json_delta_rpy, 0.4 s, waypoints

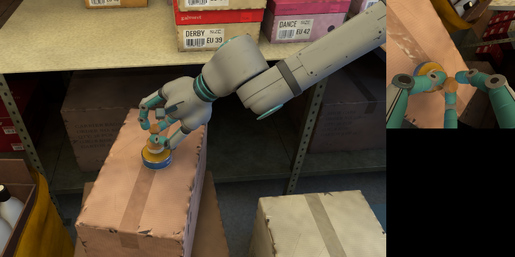R 865 -69 909, 61 -26 -75, 10 -91 39, 20, tips 0 -20 178, 17 10 177, -17 10 178. Camera 827 541 1431, -7 -76 -65, -100 9 0

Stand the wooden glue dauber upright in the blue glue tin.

{"arm": {"position": {"x": 0.1, "y": -0.3, "z": -2.3}, "rotation": {"roll": 0.1, "pitch": 0.0, "yaw": 0.2}, "grip": 0.03, "thumb": {"thumb_x": 0.0, "thumb_y": 3.5, "thumb_z": -1.5}, "index": {"index_x": -3.1, "index_y": -1.2, "index_z": -1.5}, "middle": {"middle_x": 5.8, "middle_y": -3.5, "middle_z": -2.8}}}
